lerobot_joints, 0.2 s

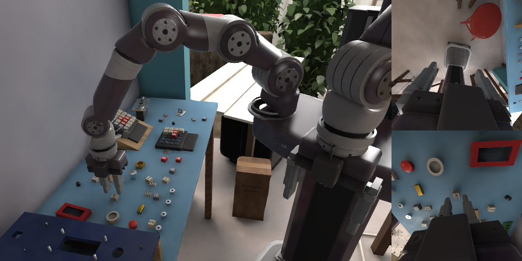R joints 34 54 12 81 0 34 -68, 447 -445 39, -1 1 -100, 56 -83 -1, 28. L joints -26 2 16 118 0 44 26, 332 56 250, 0 0 -100, 0 -100 0, 94. Torso joints 740. Base. Camera 690 123 585, -61 -59 -53, -69 72 -1
{"right_j1.pos": 33.6, "right_j2.pos": 53.9, "right_j3.pos": 12.0, "right_j4.pos": 80.8, "right_j5.pos": 0.4, "right_j6.pos": 34.0, "right_j7.pos": -68.2, "right_grip.pos": 30, "left_j1.pos": -26.0, "left_j2.pos": 1.9, "left_j3.pos": 15.8, "left_j4.pos": 117.8, "left_j5.pos": -0.1, "left_j6.pos": 44.5, "left_j7.pos": 26.1, "left_grip.pos": 100, "t1.pos": 740.3, "forward.pos": 0.0, "left.pos": 0.0, "turn_left.pos": 0.0}

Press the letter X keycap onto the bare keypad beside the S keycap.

{"right_j1.pos": 33.7, "right_j2.pos": 53.8, "right_j3.pos": 12.0, "right_j4.pos": 80.8, "right_j5.pos": 0.5, "right_j6.pos": 33.7, "right_j7.pos": -68.4, "right_grip.pos": 30, "left_j1.pos": -26.0, "left_j2.pos": 2.0, "left_j3.pos": 15.8, "left_j4.pos": 117.8, "left_j5.pos": 0.0, "left_j6.pos": 44.5, "left_j7.pos": 26.0, "left_grip.pos": 100, "t1.pos": 740.3, "forward.pos": 0.0, "left.pos": 0.0, "turn_left.pos": 0.0}
